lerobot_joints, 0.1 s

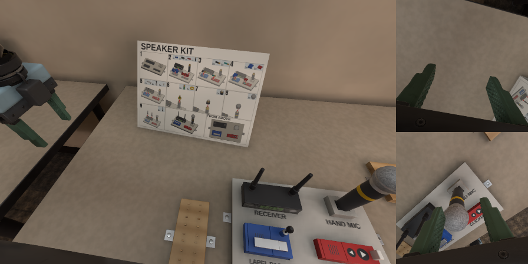R joints 129 71 -74 114 -77 111 74, 425 -372 253, 0 0 -100, -47 -88 0, 48. L joints 132 73 -84 120 102 -103 -42, 414 360 212, 0 0 -100, 100 0 0, 69. Torso joints 364. Base. Camera 207 10 483, 66 9 -75, 13 -99 0
{"right_j1.pos": 129.1, "right_j2.pos": 70.7, "right_j3.pos": -74.1, "right_j4.pos": 113.8, "right_j5.pos": -76.8, "right_j6.pos": 110.8, "right_j7.pos": 73.9, "right_grip.pos": 44, "left_j1.pos": 131.6, "left_j2.pos": 73.0, "left_j3.pos": -83.7, "left_j4.pos": 119.7, "left_j5.pos": 101.6, "left_j6.pos": -103.3, "left_j7.pos": -41.6, "left_grip.pos": 63, "t1.pos": 364.2, "forward.pos": 0.0, "left.pos": 0.0, "turn_left.pos": 0.0}

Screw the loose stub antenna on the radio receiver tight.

{"right_j1.pos": 129.0, "right_j2.pos": 71.8, "right_j3.pos": -73.2, "right_j4.pos": 106.4, "right_j5.pos": -79.6, "right_j6.pos": 113.1, "right_j7.pos": 65.3, "right_grip.pos": 72, "left_j1.pos": 131.6, "left_j2.pos": 73.0, "left_j3.pos": -83.7, "left_j4.pos": 119.6, "left_j5.pos": 101.6, "left_j6.pos": -103.3, "left_j7.pos": -41.6, "left_grip.pos": 63, "t1.pos": 364.2, "forward.pos": 0.0, "left.pos": 0.0, "turn_left.pos": 0.0}
